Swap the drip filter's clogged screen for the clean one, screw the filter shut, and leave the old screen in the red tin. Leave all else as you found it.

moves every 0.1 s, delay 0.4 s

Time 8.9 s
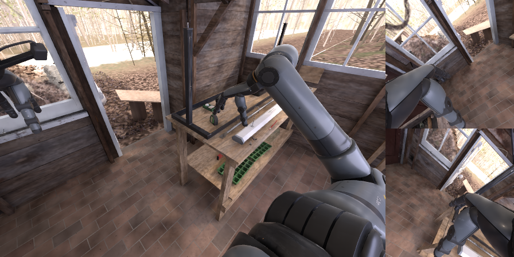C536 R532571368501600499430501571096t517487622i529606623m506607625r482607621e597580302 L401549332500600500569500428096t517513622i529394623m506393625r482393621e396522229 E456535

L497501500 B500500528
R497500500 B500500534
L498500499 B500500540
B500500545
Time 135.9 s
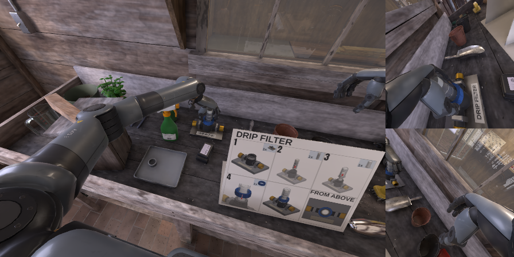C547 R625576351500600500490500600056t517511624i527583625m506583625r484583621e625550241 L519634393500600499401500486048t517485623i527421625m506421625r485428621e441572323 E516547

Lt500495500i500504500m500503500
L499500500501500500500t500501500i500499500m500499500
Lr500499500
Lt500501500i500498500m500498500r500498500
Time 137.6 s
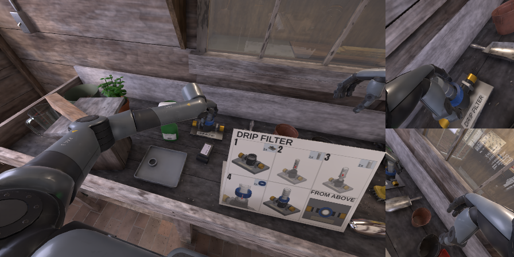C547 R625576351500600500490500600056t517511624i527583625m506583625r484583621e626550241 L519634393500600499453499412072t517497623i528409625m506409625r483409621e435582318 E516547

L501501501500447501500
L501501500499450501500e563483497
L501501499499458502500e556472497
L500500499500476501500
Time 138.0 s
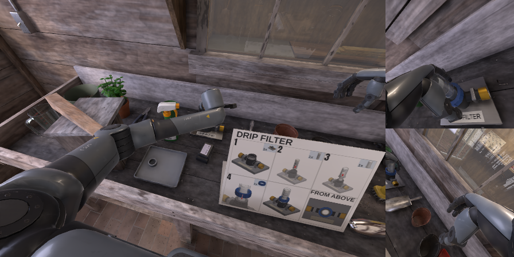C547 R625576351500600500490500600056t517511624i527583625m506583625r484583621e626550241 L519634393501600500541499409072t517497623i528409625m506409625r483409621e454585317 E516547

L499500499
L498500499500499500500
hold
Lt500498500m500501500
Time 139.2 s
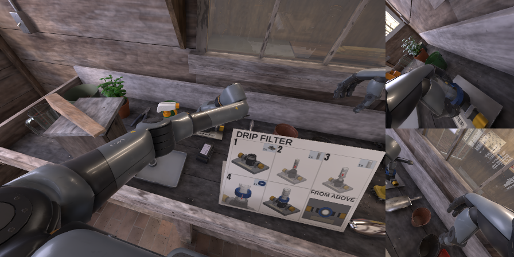C547 R625576351500600500490500600056t517511624i527583625m506583625r484583621e626550241 L519634393500600500585500447051t517486624i527419625m506420625r484420621e475577316 E516547

L500501500500514500500t501487498e481511502
L500500501500533500500t501487498i499510499m500507499r500503500
L499499500501546499500
L499499500501552499500
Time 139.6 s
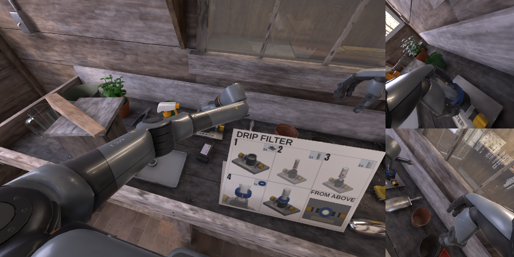C547 R625576351500600500490500600056t517511624i527583625m506583625r484583621e625550241 L519634393500600500585500447049t517485623i527420624m506420624r485424621e475578316 E516547

L499499499500554500500t502486499
L500499499500555500500
L500499499500556500500e455489500
L500499499500555499500
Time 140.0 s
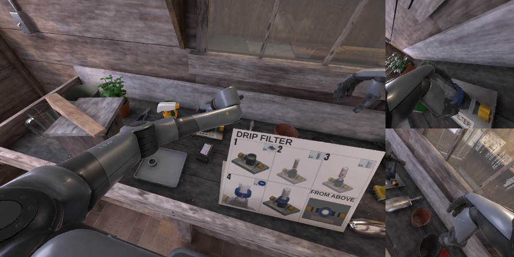C547 R625576351500600500490500600056t517511624i527583625m506583625r484583621e626550241 L519634393500600500548500412048t517485623i527420624m506421625r485427621e453584318 E516547

L500499499500552499500
L500499499501547499500
L500500499500543499500t500487498
L499500500500541500500
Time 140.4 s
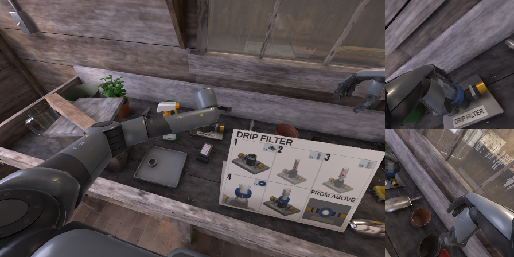C547 R625576351500600500490500600056t517511624i527583625m506583625r484583621e626550240 L519634393499600499459499409048t517485624i527420625m506421625r485427621e435580318 E516547

L499500500500540500500
L500500500500537500500
L500500499500524499500
L500500499500509499500
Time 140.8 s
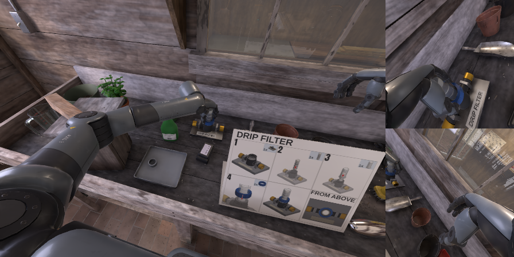C547 R625576351500600500490500600056t517511624i527583625m506583625r484583621e626550240 L519634393499600500415499447048t517484624i527420625m506421625r485427621e434573321 E516547

L499500499
hold
Lt500490499i499507499m500505499
Lt500497500i500503500m500502500
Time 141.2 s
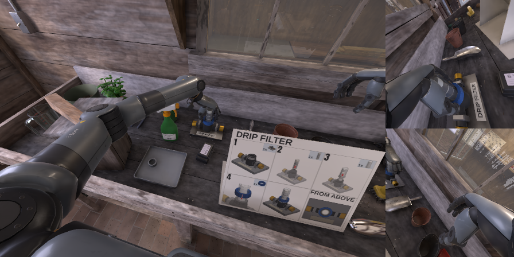C547 R625576351500600500490500600056t517511624i527583625m506583625r484583621e625550240 L519634393500600500401500488048t517485624i527420625m506421625r485427621e442572323 E516547

Lt500501500i500499500m500499500r500499500
Lt500501500i500499500m500499500r500498500
L500500499500499501500t501502500i500498500m500498500r500497500
L500500499500497500500t501503500i500498500m500498500r500497500
L500500499500494500500t500506500i500495500m500495500r499493500
L499500500500481500500t500510500i501490500m500490500r499485500
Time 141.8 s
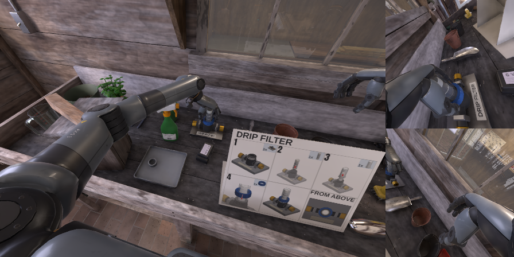C547 R625576351500600500490500600056t517511624i527583625m506583625r484583621e626550241 L519634393500600500401500488052t516486624i527418625m506419625r485426621e442572323 E516547

L499501500500467500500i501493500m500492500e474507493
L500500498500460500500i500497500e478517489
L501500498500458500500
L502500499500456500500
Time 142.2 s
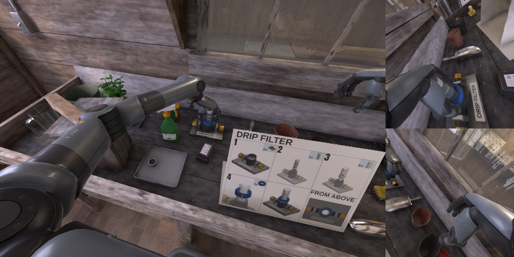C547 R625576351500600500490500600056t517511624i527583625m506583625r484583621e626550241 L519634393500600499403499474063t517492624i527412625m506413625r484417621e438573322 E516547

L502500500501453500500
L502501500501449500500
L502501500500446500500
L501501501500445500500
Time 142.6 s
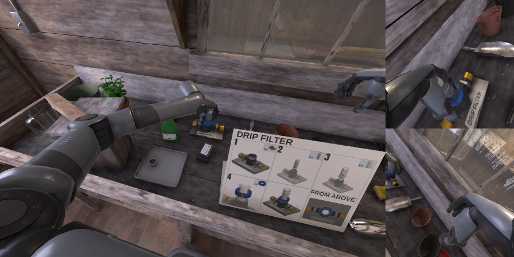C547 R625576351500600500490500600056t517511624i527583625m506583625r484583621e626550241 L519634393499600499437499422072t517497624i528409625m506409625r483409621e433579319 E516547

L500501502500446501500e551503500
L500501501500446501500
L500502501499448501500
L501503500499451501500e563476497
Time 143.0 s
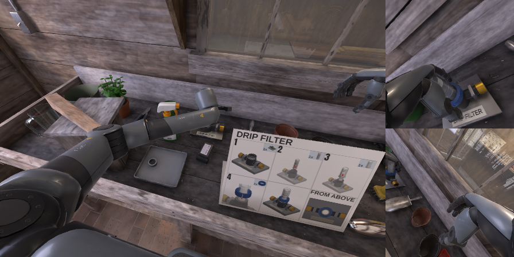C547 R625576351500600500490500600056t517511624i527583625m506583625r484583621e626550241 L519634393501600500510499401072t517498624i528409625m506409625r483409621e445586317 E516547

L501501499499465501500
L499500499500484501500
hold
hold
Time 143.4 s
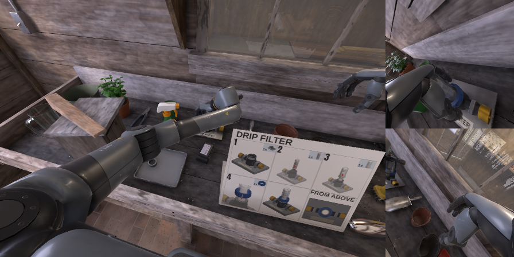C547 R625576351500600500490500600056t517511624i527583625m506583625r484583621e626550241 L520634394501600500576499436072t517498624i528409625m506409625r483409621e470581316 E516547

hold
Lt500498500i500502500m500502500r500503500
Lt500492500i499508500m500508500r501509500
Lt500488500i499512500m500512500r501512500
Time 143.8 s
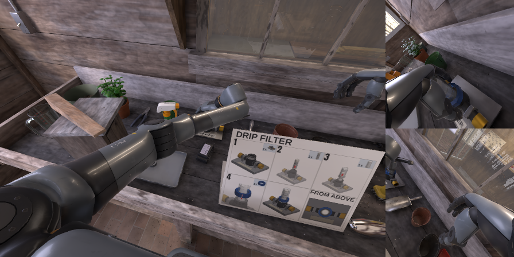C547 R625576351500600500490500600056t517511624i527583625m506583625r484583621e626550241 L520634393500600500585500447072t517498624i528409625m506409625r483409621e476578315 E516547

Lt500489500i499511500m500512500r501512500
Lt500490500m500505500r500505500
Lt500501500i500501500m500501499r500503500
Lt501491499i500505499m500503499
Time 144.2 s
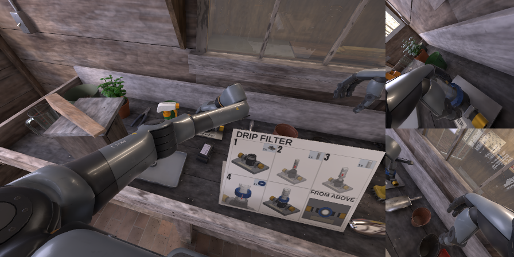C547 R625576351500600500490500600056t517511624i527583625m506583625r484583621e625550241 L520634393500600500585500447054t517489624i527418625m506418625r484419621e476578315 E516547

Lt501481497i499511498m500506498
L500502499499503500500t502476495i499515498m500508498
L499501499500520500500t502478496
L499501499500538499500t502475495i499518497m500511498r500504500
L498500499500549499500t502476495m500512498
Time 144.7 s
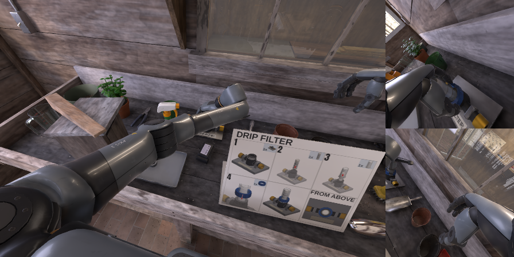C547 R625576351500600500490500600056t517511624i527583625m506583625r484583621e626550241 L520634393500600500585500447050t517486624i527420625m506420625r485424621e476578315 E516547

L498500499500553500500
L499500499500555500500
L499500499500555500500
L499500498500556500500e458489501
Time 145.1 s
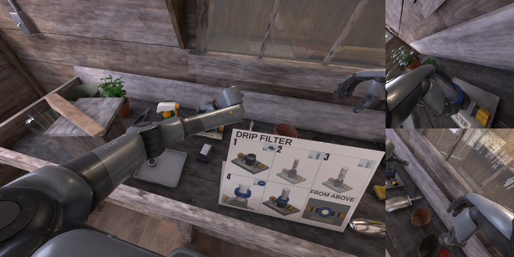C547 R625576351500600500490500600056t517511624i527583625m506583625r484583621e626550241 L520634393500600500551500414047t517484624i527420625m506421625r485427621e458584318 E516547

L499500499500556500500
L499500499500552499500
L498500499500546499500
L498500500501543500500
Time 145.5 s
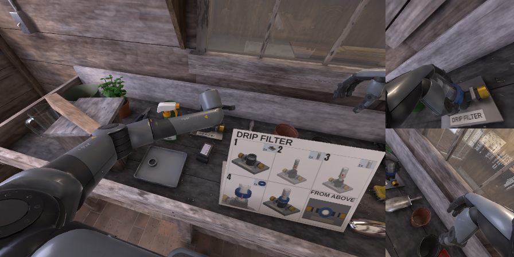C547 R625576351500600500490500600056t517511624i527583625m506583625r484583621e626550241 L519634393499600500473500404047t517484624i527420625m506421625r485428621e437583318 E516547

L498500500501542501500
L498500500500542501500
L499500499500534500500t497476495m500510498
L500500499501519499500
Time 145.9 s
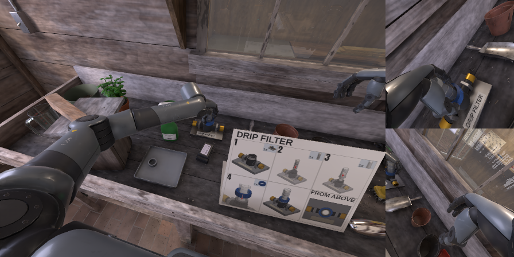C547 R625576351500600500490500600056t517511624i527583625m506583625r484583621e626550240 L519634393500600499421500438047t517484624i527420625m506421625r485428621e433575320 E516547

Lt492476495
hold
hold
Lt495487498i499509499m500506499
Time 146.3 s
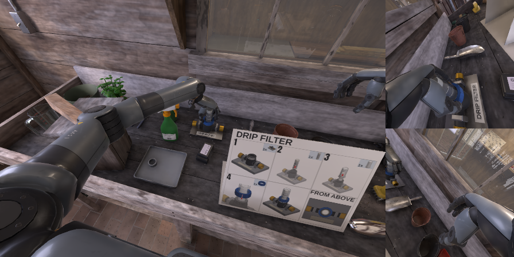C547 R625576351500600500490500600056t517511624i527583625m506583625r484583621e625550241 L519634393500600500401500486046t523484624i526421624m506421625r485428621e441573323 E516547

Lt500499500i500501500m500501500
Lt500501500i500499500m500499500r500499500
Lt499501500i500499500m500498500r500498500
Lt499502500i500498500m500498500r500497500
Lt499502500i500498500m500498500r500497500
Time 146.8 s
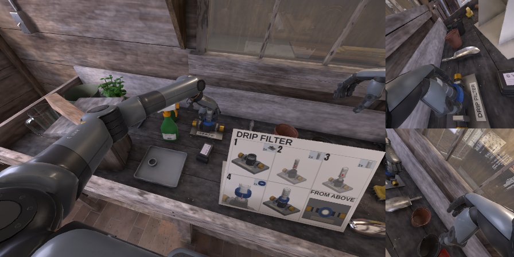C547 R625576351500600500490500600056t517511624i527583625m506583625r484583621e625550241 L519634393500600500401500487047t523484624i527420625m506421625r485428621e441573323 E516547

Lt497509500i501492500m500493500r499488500
Lt495513500i501488500m500488500r499484501
Lt495516499i501485500m500485499r498483500
Lt496514499m500487499r499485499
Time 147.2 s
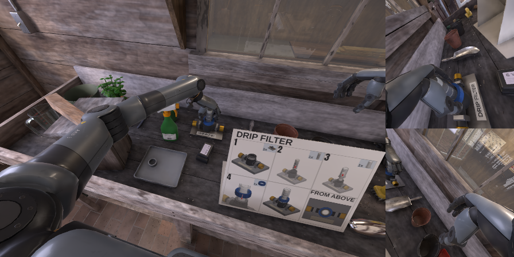C547 R625576351500600500490500600056t517511624i527583625m506583625r484583621e626550241 L519634393500600500401500488052t524486624i527418625m506418625r485425621e442573323 E516547

Li501494500r499489499
Lt499504500
hold
hold
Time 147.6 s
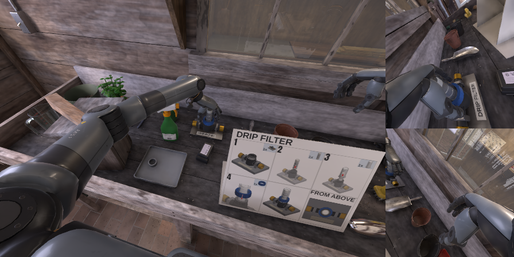C547 R625576351500600500490500600056t517511624i527583625m506583625r484583621e626550241 L519634393500600500401500488081t519501624i528403625m506405625r483408621e442573323 E516547

L499496500
L499486500
L500474500500500500500
L500465500
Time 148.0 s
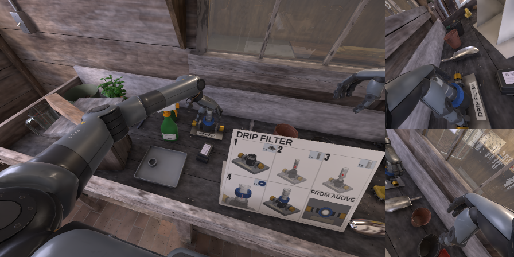C547 R625576351500600500490500600056t517511624i527583625m506583625r484583621e626550241 L519634393500600500401500488092t517508623i529399625m506399624r483399621e442573323 E516547

L500457499
L499451498e490478504
L495455490
L488466474
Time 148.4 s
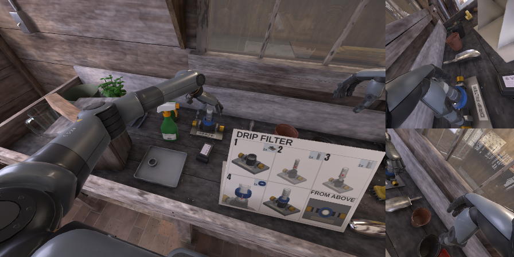C547 R625576351500600500490500600056t517511624i527583625m506583625r484583621e626550240 L519624393500600500401500488092t517507623i529399625m506399624r483399621e439569324 E516547

L481479460
L477486454
L478490455e457491482
L481492460e463489482
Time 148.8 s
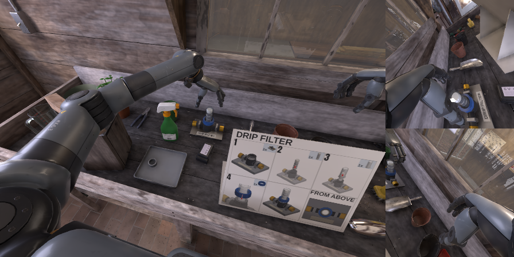C547 R625576351500600500490500600056t517511624i527583625m506583625r484583621e625550240 L515605386500600501401500488092t517507623i529399625m506399624r483399621e430562323 E516547

L487495470e475493486
L495498485e489499493
hold
L500501501
